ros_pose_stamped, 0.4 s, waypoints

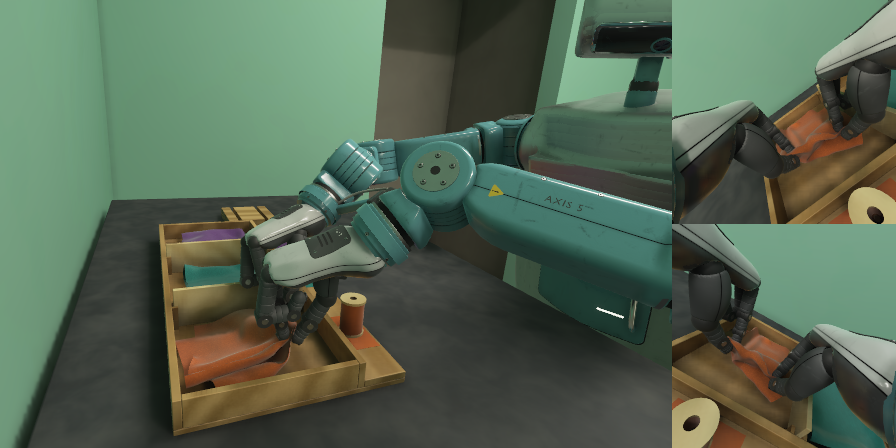R 700 -34 839, 18 31 -94, 98 0 19, 0, tips 15 30 124, 18 44 123, 7 44 66. L 706 49 852, 17 -21 -96, -98 6 -18, 0, tips 15 -28 124, 18 -44 123, 7 -44 67. Base. Camera 817 428 1087, -39 -88 -28, -92 38 7
right_pose: {position: {x: 0.6998, y: -0.0345, z: 0.8394}, orientation: {x: -0.685, y: -0.706, z: -0.174, w: 0.043}}
right_gripper: {position: 0.0000}
right_thumb: {thumb_x: 0.0152, thumb_y: 0.0302, thumb_z: 0.1240}
right_index: {index_x: 0.0179, index_y: 0.0437, index_z: 0.1230}
right_middle: {middle_x: 0.0066, middle_y: 0.0441, middle_z: 0.0663}
left_pose: {position: {x: 0.7055, y: 0.0491, z: 0.8521}, orientation: {x: 0.672, y: -0.728, z: 0.136, w: 0.011}}
left_gripper: {position: 0.0004}
left_thumb: {thumb_x: 0.0151, thumb_y: -0.0284, thumb_z: 0.1240}
left_index: {index_x: 0.0179, index_y: -0.0437, index_z: 0.1229}
left_middle: {middle_x: 0.0066, middle_y: -0.0438, middle_z: 0.0672}
base: {forward: 0.0000, left: 0.0000, turn_left: 0.000}

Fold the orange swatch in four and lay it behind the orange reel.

right_pose: {position: {x: 0.6878, y: -0.0289, z: 0.8264}, orientation: {x: -0.678, y: -0.720, z: -0.140, w: 0.043}}
right_thumb: {thumb_x: 0.0155, thumb_y: 0.0354, thumb_z: 0.1230}
right_index: {index_x: 0.0179, index_y: 0.0420, index_z: 0.1223}
right_middle: {middle_x: 0.0066, middle_y: 0.0441, middle_z: 0.0664}
left_pose: {position: {x: 0.6873, y: 0.0574, z: 0.8285}, orientation: {x: 0.684, y: -0.715, z: 0.140, w: 0.040}}
left_gripper: {position: 0.0003}
left_thumb: {thumb_x: 0.0153, thumb_y: -0.0304, thumb_z: 0.1232}
left_index: {index_x: 0.0179, index_y: -0.0426, index_z: 0.1228}
left_middle: {middle_x: 0.0066, middle_y: -0.0438, middle_z: 0.0673}
base: {forward: 0.0000, left: -0.0002, turn_left: 0.000}
